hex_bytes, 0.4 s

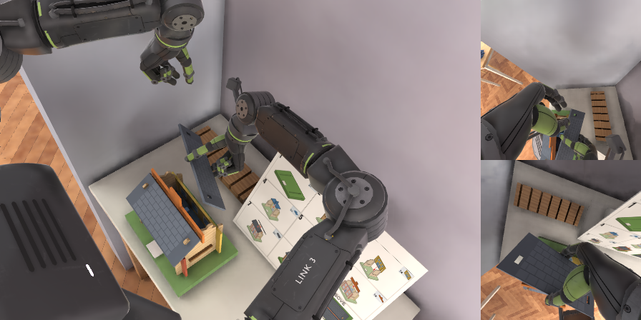R -37 743 514, -80 55 -24, 50 84 21, 85, tips 15 -3 124, 24 97 125, 7 98 125, -10 43 56, -22 42 51. L -84 542 593, 36 93 6, 87 -31 -39, 21, tips 15 -29 125, 24 -65 126, 7 -65 125, -10 -40 66, -22 -39 59. Base. Camera 1744, 6 81 58, 100 -7 0

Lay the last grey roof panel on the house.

64E8D69557225CE68A438800800800800800800800800800800800800800800800800800800800800800C7B800800800800800800800800800800800800800800800800800800
